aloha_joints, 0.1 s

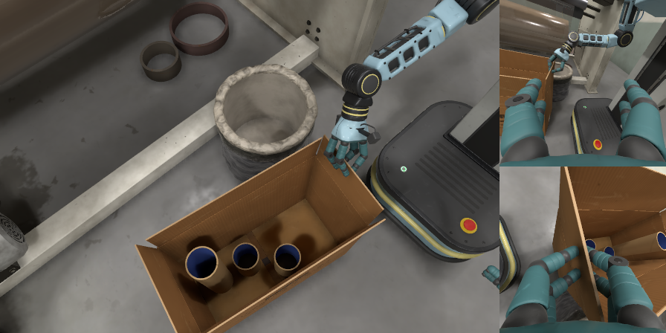R joints -24 3 8 103 42 -55 -5, 386 -207 482, 49 41 -76, 86 -37 35, 0, tips 19 -12 129, 19 3 131, -19 5 128, -19 -10 127. L joints 7 38 -21 78 118 -97 -2, 344 165 643, -31 -94 -16, -93 26 25, 112, tips 19 66 131, 19 -66 131, -19 -66 131, -19 66 131. Torso joints 507. Camera 791 -46 1356, -24 -33 -91, -76 65 -4
[0.122, 0.664, -0.360, 1.365, 2.065, -1.685, -0.032, 1.00, 0.019, 0.066, 0.131, 0.019, -0.066, 0.131, -0.019, -0.066, 0.131, -0.019, 0.066, 0.131, -0.416, 0.061, 0.145, 1.793, 0.730, -0.966, -0.081, 0.00, 0.019, -0.012, 0.129, 0.019, 0.003, 0.131, -0.019, 0.005, 0.128, -0.019, -0.010, 0.127, 0.507]

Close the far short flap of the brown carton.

[0.121, 0.664, -0.359, 1.366, 2.065, -1.685, -0.032, 1.00, 0.019, 0.066, 0.131, 0.019, -0.066, 0.131, -0.019, -0.066, 0.131, -0.019, 0.066, 0.131, -0.342, 0.042, 0.123, 1.745, 0.682, -0.959, -0.044, 0.00, 0.019, 0.007, 0.120, 0.019, -0.030, 0.105, -0.019, -0.016, 0.113, -0.019, 0.013, 0.114, 0.507]
